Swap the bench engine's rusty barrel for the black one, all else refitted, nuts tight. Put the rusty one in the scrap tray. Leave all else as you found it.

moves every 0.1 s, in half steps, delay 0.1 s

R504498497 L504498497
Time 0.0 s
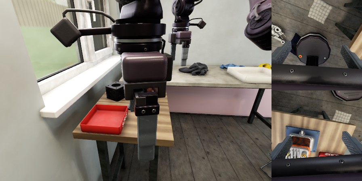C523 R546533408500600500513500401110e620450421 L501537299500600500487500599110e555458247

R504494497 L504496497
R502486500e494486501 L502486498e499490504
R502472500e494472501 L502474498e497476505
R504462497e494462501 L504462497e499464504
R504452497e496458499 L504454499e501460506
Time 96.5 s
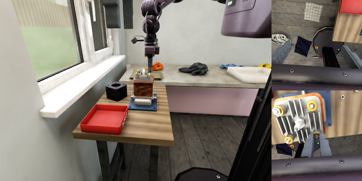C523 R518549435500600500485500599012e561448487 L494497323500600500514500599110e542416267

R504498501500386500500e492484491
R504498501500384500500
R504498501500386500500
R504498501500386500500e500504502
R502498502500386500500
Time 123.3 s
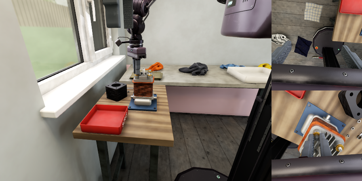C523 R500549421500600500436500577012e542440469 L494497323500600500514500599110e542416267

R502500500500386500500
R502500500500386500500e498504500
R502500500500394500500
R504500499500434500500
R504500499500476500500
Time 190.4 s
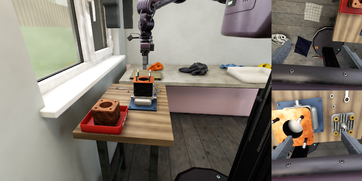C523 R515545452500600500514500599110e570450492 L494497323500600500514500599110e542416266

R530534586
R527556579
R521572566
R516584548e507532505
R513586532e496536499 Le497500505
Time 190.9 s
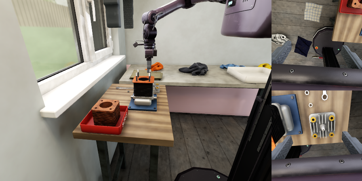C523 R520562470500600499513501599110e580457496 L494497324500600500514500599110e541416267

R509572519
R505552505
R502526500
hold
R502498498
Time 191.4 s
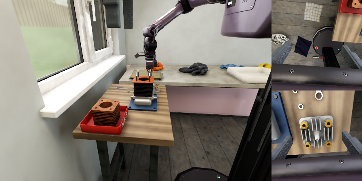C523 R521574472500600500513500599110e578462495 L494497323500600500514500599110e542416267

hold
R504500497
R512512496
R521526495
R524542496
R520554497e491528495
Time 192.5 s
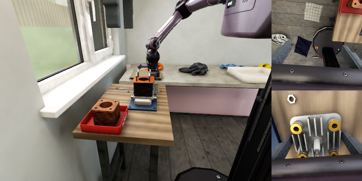C523 R526593472500600500513500599110e574470493 L494497323500600500514500599110e542416267

hold
hold
R502498500500500500460
R500498500500500500460
R500498498500500500460
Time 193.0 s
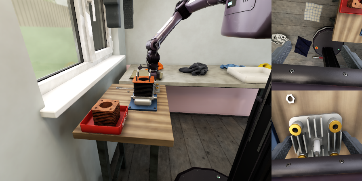C523 R526593472500600500513500599110e574470493 L494497323500600500514500599110e542416267

R502498498
hold
R502498498500500502460
R502498498500500502490
R502498498500500500490
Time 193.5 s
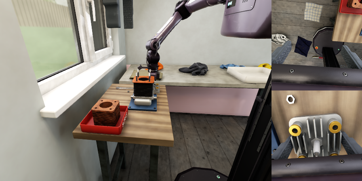C523 R526593472500600500513500599100e574470493 L494497323500600500514500599110e542416267

R502498498500500500490
hold
R502498500
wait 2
R502488498
R502476498
R500456498
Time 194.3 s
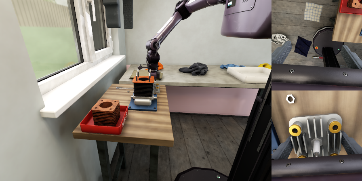C523 R526591472500600500513500599100e575469493 L494497324500600500514500599110e542416267

R502442498
R499432494
R499432492
R498434490
R498436490
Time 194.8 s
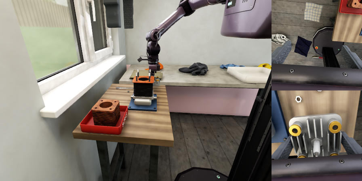C523 R526577471500600500513500599100e582464496 L494497324500600500514500599110e542416267

R496436486
R495438483
R495438479
R494438475e490484500
R493442471e484484499
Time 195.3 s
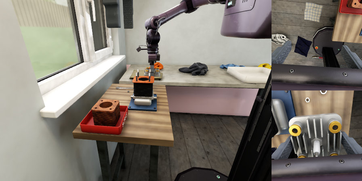C523 R524560467500600500513500599100e585460497 L494497324500600500514500599110e542416267

R489446467e479486495
R488450461e470486493 Le496498503
R485454456
R484460452
R482464448e453480483
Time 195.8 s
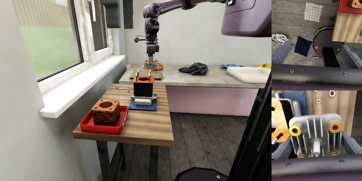C523 R520547457500600500513500599100e578456495 L494497324500600500514500599110e541416267

R481472444e446474478
R481478442e446470476
R481486442e443470471
R481490442
R481496442
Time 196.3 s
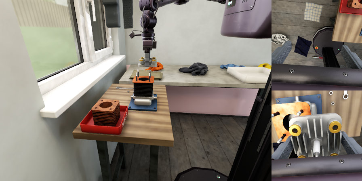C523 R514542442500600500513500599100e564450489 L494497323500600500514500599110e542416267

R481502442
R484506448
R485506458
R492502475
hold
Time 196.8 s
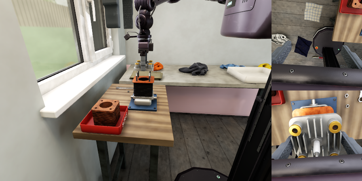C523 R509544428500600500513500599100e553450482 L494497323500600500514500599110e542416267

hold
hold
hold
R502500500
R502506500
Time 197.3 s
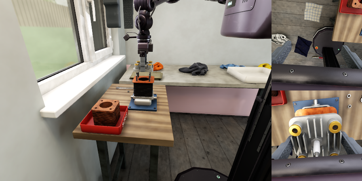C523 R509544428500600500513500599100e553450482 L494497323500600500514500599110e542416267

R502512500
R502514502
R504514501
R504512499
R502504498
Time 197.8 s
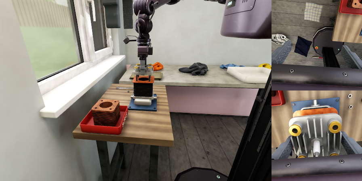C523 R509549428500600500513500599100e552452481 L494497323500600500514500599110e542416267

R502498498
hold
hold
R502504500
R502512500
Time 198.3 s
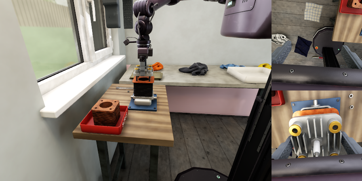C523 R509551428500600500513500599100e552453481 L494497323500600500514500599110e542416267

R502512502
R502508500
R502506500
R504504499
R504502499
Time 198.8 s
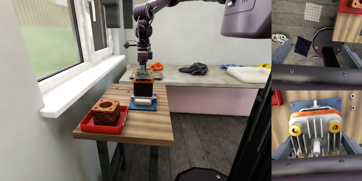C523 R509554428500600500513500599100e551455481 L494497323500600500514500599110e542416267

R504502499
R502500500
hold
hold
hold
R502500500
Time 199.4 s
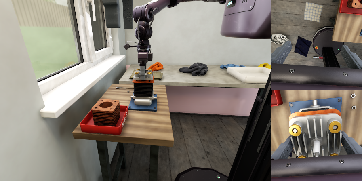C523 R509555428500600500513500599100e551455481 L494497323500600500514500599110e542416267

R502506498e491498491
R502510498
R502508500
hold
hold
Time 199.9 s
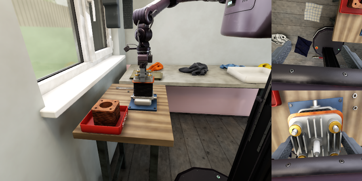C523 R509558428500600500513500599100e550456480 L494497323500600500514500599110e542416267

hold
R502500500500500500510
hold
hold
hold
hold
